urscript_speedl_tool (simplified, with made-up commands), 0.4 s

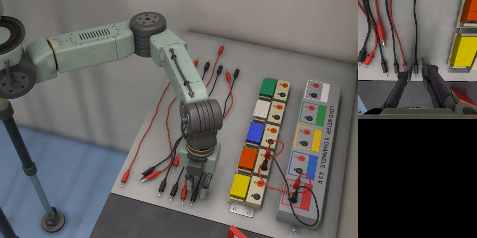R 38 1050 662, -2 100 -5, 95 1 -30, 22. Base. Camera 1084, -1 77 64, 100 1 0

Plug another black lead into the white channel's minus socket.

speedl(in_tool([0.003, 0.004, 0.028, 0.00, 0.00, 0.00]), a=5)
rq_move(209)
set_base([0.000, 0.000, 0.000])
